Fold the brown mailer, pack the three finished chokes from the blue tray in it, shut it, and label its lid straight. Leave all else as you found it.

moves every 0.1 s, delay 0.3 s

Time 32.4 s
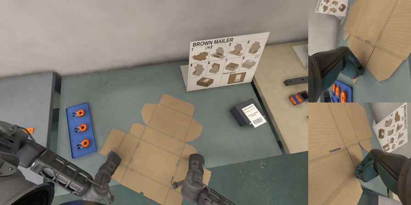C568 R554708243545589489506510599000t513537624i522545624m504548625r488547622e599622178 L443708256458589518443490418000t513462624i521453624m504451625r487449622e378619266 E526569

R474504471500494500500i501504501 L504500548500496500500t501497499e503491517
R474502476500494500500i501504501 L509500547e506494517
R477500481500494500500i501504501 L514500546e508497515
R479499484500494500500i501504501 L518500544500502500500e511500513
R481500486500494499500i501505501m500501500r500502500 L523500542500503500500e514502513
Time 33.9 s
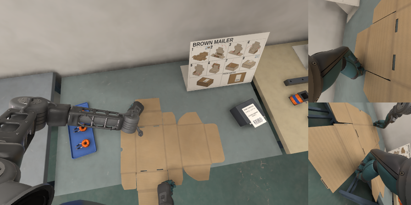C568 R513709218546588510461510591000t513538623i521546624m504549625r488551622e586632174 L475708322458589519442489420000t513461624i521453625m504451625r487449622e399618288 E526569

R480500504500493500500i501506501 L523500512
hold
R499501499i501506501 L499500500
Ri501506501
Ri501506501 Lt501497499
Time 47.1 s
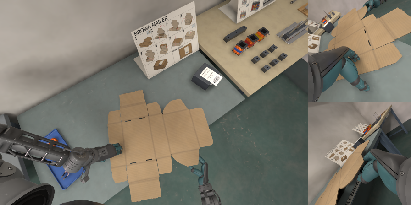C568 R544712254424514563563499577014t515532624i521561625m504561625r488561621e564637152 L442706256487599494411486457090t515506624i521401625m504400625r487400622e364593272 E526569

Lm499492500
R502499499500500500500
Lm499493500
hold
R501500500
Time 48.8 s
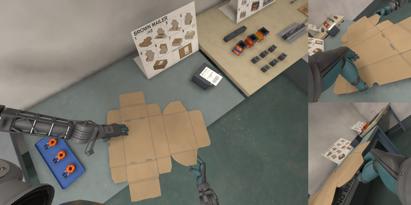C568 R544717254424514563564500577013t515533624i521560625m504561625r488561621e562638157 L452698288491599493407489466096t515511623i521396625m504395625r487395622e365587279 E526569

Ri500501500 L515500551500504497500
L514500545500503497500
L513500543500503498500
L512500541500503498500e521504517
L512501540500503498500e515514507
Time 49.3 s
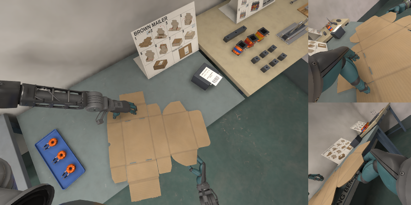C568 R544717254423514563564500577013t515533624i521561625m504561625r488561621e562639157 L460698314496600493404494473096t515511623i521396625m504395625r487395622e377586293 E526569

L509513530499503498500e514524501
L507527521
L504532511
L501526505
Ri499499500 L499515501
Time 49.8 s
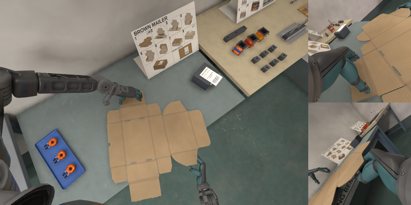C568 R544717254423514563564500577013t515533624i521561625m504561625r488561621e562638157 L466703332499600492403497478096t515511623i521396625m504395625r487395622e386594297 E526569

L497510498m499500501
L497509497m498500502
hold
Ri501500500 Lm497500503
hold
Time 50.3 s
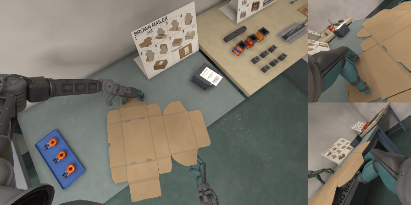C568 R544717254423514563563500577013t515533624i520560625m504561625r488561621e562639157 L467709333502600494402500478096t515511623i521396625m506396623r487395622e389600296 E526569

Lm497499503
Lm496499503
hold
R501500501i500501500 L498511498
R501497503 L498512498498500505500
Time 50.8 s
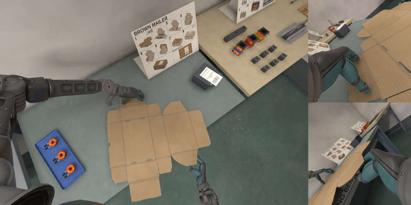C568 R544717254423514563563500577013t515533624i521560625m504561625r488561621e562639157 L467708333502600494402501478096t515511623i521396625m505396625r487395622e388600295 E526569

R501481504 Lm496498502
R499464503
R493455502499499499500 Lm495498501
R486453503499498498500 Lm495497501
R480455503499498498500i500499500e503484473
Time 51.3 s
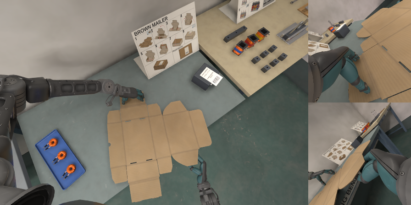C568 R543707256423514563563500577013t515533624i521561625m504561625r488561621e565636151 L467708333503600495402501479096t515511623i521396625m505397626r487395622e388600295 E526569

R476459502499497498500e499487478 L497512499
R470465506497495496500 Lm495496501
R465470512496494494500
R461475514495493493500
R460481514495493492500
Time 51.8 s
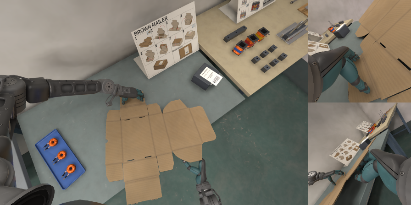C568 R532688258421520558559500580013t515533624i521561625m504561625r488561621e567628139 L467708333503600495402501479096t515511623i521396625m504396625r487395622e388600295 E526569

R463489516495492490500
R467496518495492490500
R470502519494491489500 Lm495497502
R473504518495492490500
R485503511497495493500
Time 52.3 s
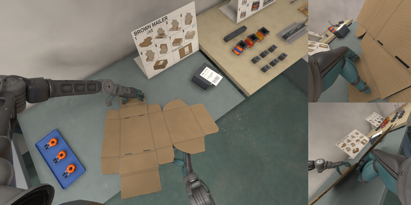C568 R512680265419537545548500588013t515533624i521560625m504561625r488561621e569631144 L467708333502600495402501479096t515511623i521396625m504396625r487395622e388600295 E526569

R495502503 Lm495496502
hold
Ri500501500
hold
hold
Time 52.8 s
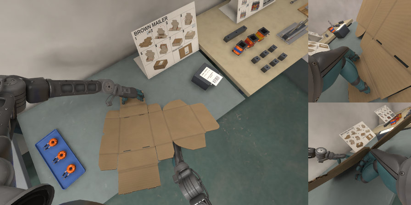C568 R504682270420547537541500591013t515533624i521560625m504561625r488561621e572634153 L467708333503600495402501479096t515511623i521396625m504396625r487395622e388600295 E526569

R502499500
hold
Lm495496501
R502500500
hold
Lm495496501
R508498495501502502500i500499500
R519496488503505507500
R528496481505507510500
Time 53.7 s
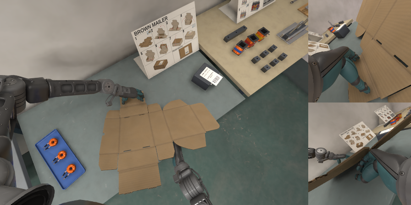C568 R505682270420547537541500591013t515533624i521561625m504561625r488561621e572634153 L467708333503600495402501479096t515511623i521396625m504396625r487395622e388600295 E526569

R532498480505508510500
R535503482505508509500
R539510484506508509500
R542518486506507508500i500501500
R541524486506507508500e493502498
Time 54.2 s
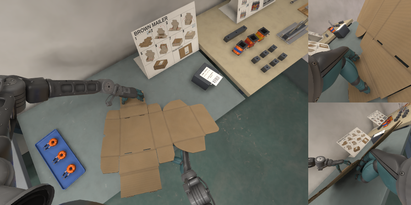C568 R516680263419533548551500586013t515533624i521560625m504561625r488561621e569629140 L467708333503600495402501479096t515511623i521396625m504395625r487395622e388600295 E526569

R537529489505506506500e492506504
R530535492503504504500
R526536497501503502500
R520534498501502502500
R514532497501502501500
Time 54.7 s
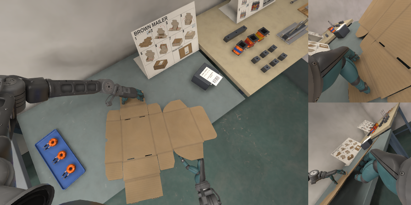C568 R536691257422517560561500579013t515533624i521561625m504561625r488561621e567630141 L467708333503600495402501479096t515511623i521396625m504395625r487395622e388600295 E526569

R510532497
R506532498
R504530498 Lm496497502
R502522498
R501511498
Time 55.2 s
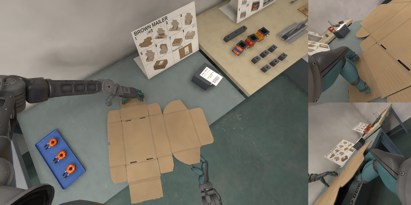C568 R544709255423514563563500577013t515533624i521561625m504561625r488561621e564636152 L467708333502600495402501479096t515511623i521396625m504395625r487395622e388600295 E526569

L498512498
hold
Lm496497501
R502500501 L498504498t500495501i500505500m499503500r500505500
R504499503 L498490498i500505501m500504500
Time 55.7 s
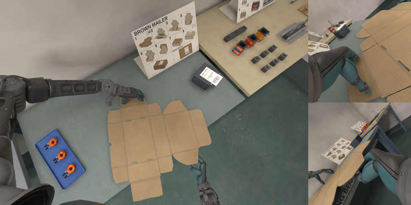C568 R544717255423514563563500577013t515533624i521561625m504561625r488561621e563639157 L467708333503600495402501479096t515511623i521396625m504395625r487395622e388600295 E526569

R505499504500499500500 L499480490m501505500
L498475475499499505500m501504500e490468508
L497482461499499505500
L498491455499499504500
L498498453499499504500e483503485
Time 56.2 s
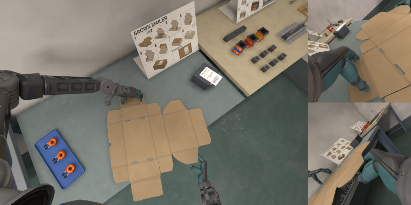C568 R546716256423514562563500578013t515533624i521561625m504561625r488561621e563639158 L466702328497600493403496478091t515506624i521401626m504399625r487400622e385591298 E526569

L498499449500499504500
L497498442500498504500
Ri500499500 L497497437501498504500
L497497435501498505500
L498497435501499505500
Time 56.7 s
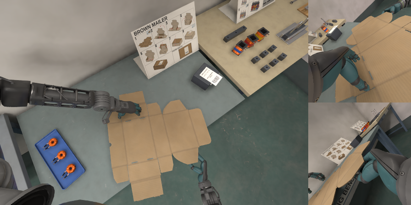C568 R546717256423514562562500578013t515533624i521561625m504561625r488561621e563639158 L464698299489599493404488475090t515506624i521401626m504401625r487400622e376591290 E526569

L497497435501499505500
L497505443500499504500
L498520458500499503500e507522492
Ri500501500 L500527476
L500525491500500501500
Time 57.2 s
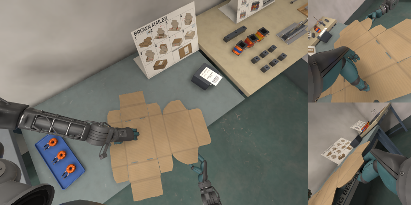C568 R546717256423514562562500578013t515533624i521560625m504561625r488561621e563639159 L462698269482598494406481473090t515506624i521401626m504401625r487400622e372598281 E526569

L499517499
L498509500
hold
Li500499499m500497500
Lm500496501
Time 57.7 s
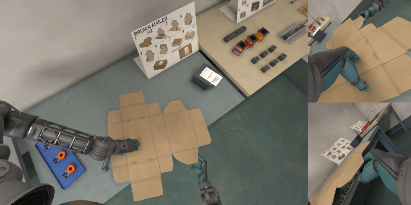C568 R546717256423514562563500578013t515533624i521561625m504561625r488561621e563639158 L463706262483598495406482473088t515506624i521402626m504403625r487400622e375604279 E526569

R500490500 Li500498499m500495501
R501472502500499500500
R498458502 Lm500494501
R491453502499498499500
R482454500499498499500 Lm500493501
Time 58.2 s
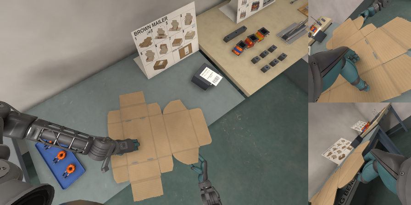C568 R546709257422514561562500578013t515533624i521561625m504561625r488561621e565637154 L463706263483598495405482472088t515506624i521401625m504403625r487400622e375604279 E526569

R477457500499497498500e502485473 Lm500493501
R472461501498496497500e501487479 Li499498500m500492501
R468465502497495495500t502499501 Lm500491501
R465470502496494493500t503499501 Li499498500
R462475502495493492500 Lm500491501
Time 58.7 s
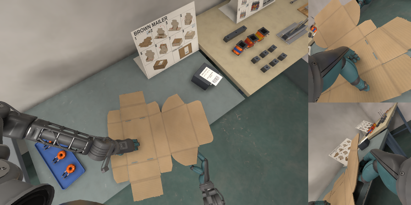C568 R536689257420519557559500581012t513534624i521561625m504561625r488561621e569628139 L463706262483598495406482472088t515506624i521401625m504403625r487400622e375604279 E526569

R463482501495492492500t503498501 Lm500490501
R466491501495492491500t503497501
R470499501495492490500t503497501
R471503501494492490500 Lm500489501
R474506501494491489500 Lm500488501
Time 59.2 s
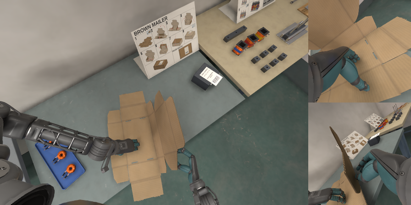C568 R516679257418537543547500589012t516534624i521561625m504561625r488561621e573625138 L463706263483598495406482472089t515506624i520400625m504403625r487400622e375604279 E526569

R478508501495489487500t500497500 Li501501500
R482510501495488486500t499497500 Lm499487501
R484511500496488486500 Lm499487501
R482512500496488486500t499496501
R479512499496488485500t499497501 Lm499485500
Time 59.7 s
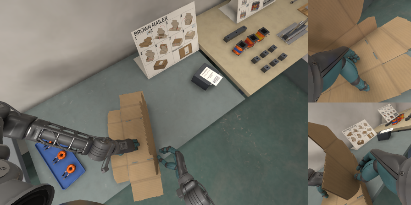C568 R505683257422556526531500595012t517534624i521561625m504561625r488561621e582627149 L463706263483598495406482472089t515506624i521400625m505403625r487400622e375604279 E526569

R488506499t498497501
R506498499501502503500
R519492499503509512500 Lm499485499
R520489498503512515500
R518488498504512515500 Lm499484499
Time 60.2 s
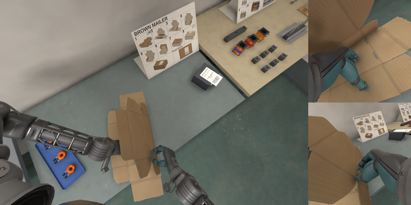C568 R499687257429569514519500598014t515532625i521561625m504561625r488561621e586629159 L463706262483598495406482472089t515506624i521401625m505402626r487400622e375604279 E526569

R518488499505512514500t501499500
R522491499505512513500t501500500 Lm499484499
R526494498505511512500
R529496498506509511500 Lm499484499
R530498498506508511500t501500499 Lm499484499
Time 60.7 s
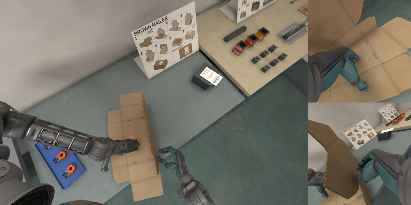C568 R510680257419545536541500591014t514532625i521561625m504561625r488561621e578626143 L463706262483598495406482472089t515506624i521401625m504402625r487400622e375604279 E526569

R533504499506508510500
R537513499506508509500t502500500e486503494 Lm499483499
R539521498505508508500
R537527498505508508500t500500501
R529523498504506506500
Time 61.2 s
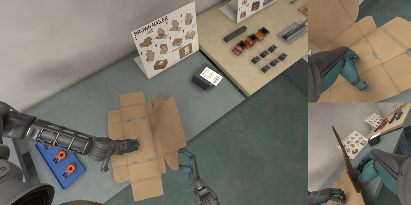C568 R525681257418528550552500585014t515532624i521561625m504561625r488561621e572625137 L463706262483598495406482472089t515506624i521401625m504401625r487400622e374604279 E526569

R515512499502503503500
Lm499483498
hold
hold
L500495501t500505500i500496500m498477497r500495500
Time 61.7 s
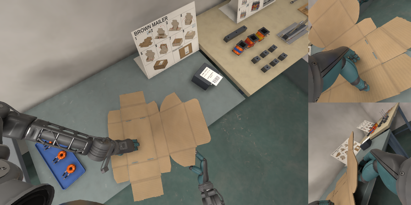C568 R537689257421517558559500581014t515532625i521561625m504561625r488561621e568628139 L463706262483598495406482472090t515506624i521401625m504401625r487400622e374604279 E526569

L500483503m498476497
L501476513499500502500i500497499m500495499
L500478527499501499500i500499500m501512502
L501488543499501497500m501515503
L502497554499501496500m501511501
L503501559499501496500
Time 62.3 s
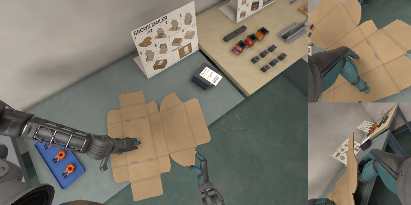C568 R537689257421518558559500581014t515532625i521561625m504561625r488561621e568628139 L462698266481598494406480472096t515510623i521397625m503381623r487396622e372598281 E526569

L503501560500501496500
L503501560500500496500e511490517
L502502559499500495500
L502502557499501495500
L502502554500501496500
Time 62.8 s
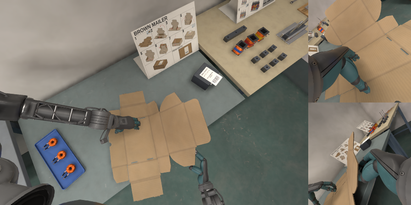C568 R537689257421518558559500580014t515532625i521561625m504561625r488561621e568628139 L464697294488599494404487475096t515510623i521396625m504396625r487395622e375592288 E526569

L502502551500500497500e516498515
L502503550500500497500e513509507
L502509542500501497500e512519501
L501523524500501497500
L501532509
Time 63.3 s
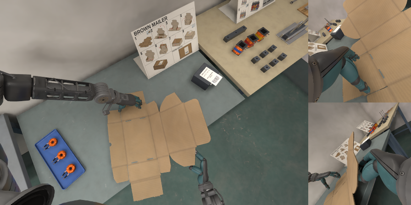C568 R537689257421518558559500580014t515532625i521561625m504561625r488561621e568628139 L465698323495600493403493475096t515510623i521396625m504396625r487395622e383590296 E526569

L500529502
L500518500
L497512498m499499502
hold
Lm497498503
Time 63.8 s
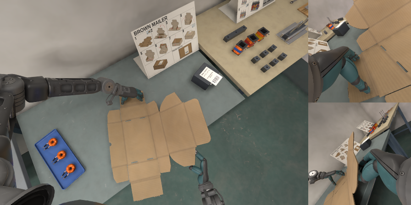C568 R537689257421518558559500581014t515532625i521561625m504561625r488561621e568628139 L467708334500600494403499477096t515510623i521396625m506397623r487395622e388600295 E526569

hold
Lm496498503
Lm496497503
Lm495497503
hold
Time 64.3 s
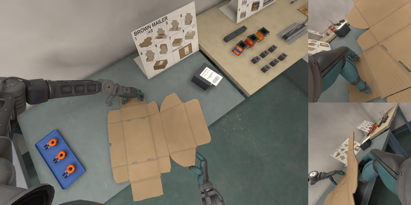C568 R537689257421518558559500581013t515532625i521561625m504561625r488561621e568628139 L467708334502600495403501477096t515510623i521396625m506397624r487395622e388601294 E526569

R497498502 L497511497497499505500m495496502
R491495505499498499500 Lm495496502
R477495512496495494500 Lm495496501
R463496520492491488500 Lm494496501
R455500528491487484500
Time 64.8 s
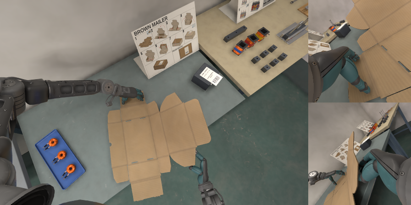C568 R536689257421518558559500581013t515532625i521561625m504561625r488561621e568628139 L467708333502600495403501476096t515510623i521396625m505397625r487395622e387601294 E526569

R455504533490485482500t501500499 Lm495496501
R461508533491484481500
R467510531493484482500
R472510527494485485500
R475506523494487488500 Lm497500502
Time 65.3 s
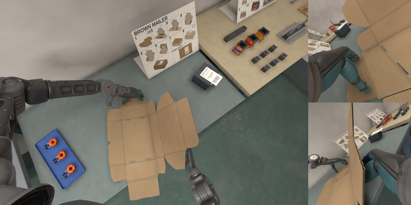C568 R515690270419545537541500591013t515533624i521561625m504561625r488561621e579632158 L467708333502600495403501476096t515510623i521396625m503394625r487395622e387601294 E526569

R477502517495489491500t501500501 Lm497501502
R479500512497491493500 Lm498503502
R485499506499493496500 Lm499505502
Rt501503499i500498500m500499500 Lm500506502
R498501499t500507498i500496499m500498499 Lm501508503
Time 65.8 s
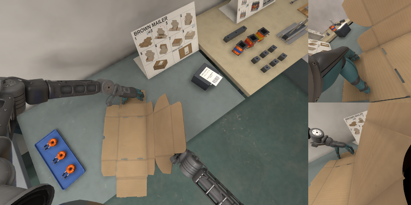C568 R501694281425565513519502598013t515533624i521561625m504561625r488561621e588630189 L467708334502600495403501476096t515510623i521396625m502390625r487395622e387601294 E526569

Rt499500500i500499500m500500501 Lm501509503
Rt499497501m500501500 Lm501510503
R499500499i500501500 Lm502511503
R502499488499500502500 Lm502512503
R506497473500500504500i501501500 Lm502512503
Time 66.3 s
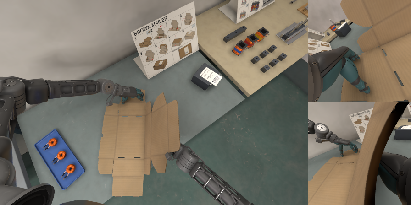C568 R498694282427567510515501599011t515534624i521560625m504561625r488561621e588630191 L467708334502600495403501475096t515511623i521396625m502391625r487395622e388601294 E526569

R509498464501500508500 Lm502513502
R510500465501501512500 Lm502514502
R512499468503505517500
R514498467504510521500 Lm502515503
R515498466505514521500
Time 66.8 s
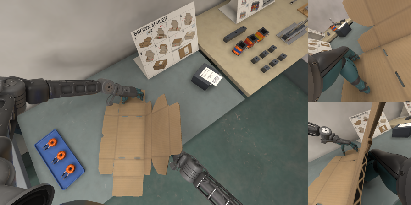C568 R502693271420559512515501599013t515533625i522561625m504561625r488561621e591629178 L467708335502600495403501475096t515511623i521396625m503392625r487395622e388601294 E526569

R517497470506518519500e461501440 Lm501515503
R519496473506521516500i499500500e458498446
R521494475506525513500e449496448 Lm502516503
R521494477505527509500e443494452 Lm502517503
R516498482504522505500e451494467
